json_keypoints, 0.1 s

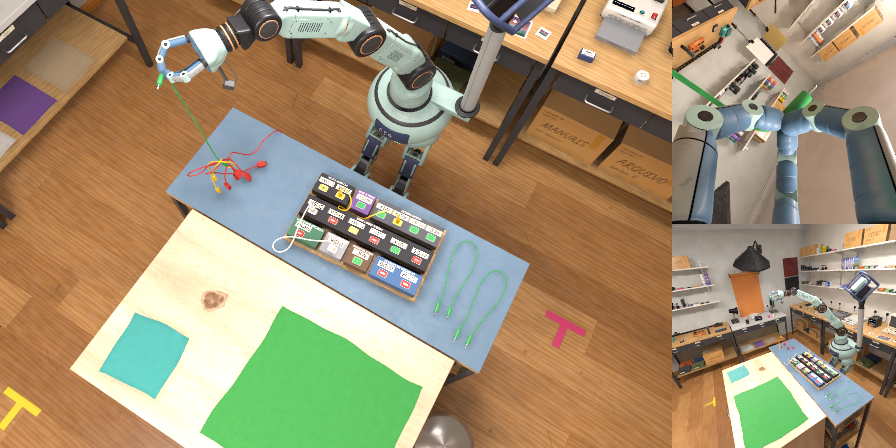R 656 -340 698, 88 -45 -13, 23 16 96, 0, tips 0 -8 134, 5 3 131, -7 7 135. Base. Camera 1095 351 1626, -34 -18 -92, -52 85 2
{"arm": {"points": [550.5, -286.2, 714.5, 654.0, -342.1, 688.7, 658.6, -338.8, 707.9], "thumb": [0.0, -8.2, 134.0], "index": [4.6, 3.2, 130.6], "middle": [-6.6, 7.2, 135.0]}, "base": [0.0, 0.0, 0.000]}

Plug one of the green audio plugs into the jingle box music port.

{"arm": {"points": [550.3, -286.0, 714.8, 650.8, -344.1, 676.6, 661.4, -336.6, 720.5], "thumb": [0.0, 15.3, 111.5], "index": [-19.4, -11.8, 102.6], "middle": [21.4, -12.8, 98.0]}, "base": [0.2, -0.1, 0.000]}
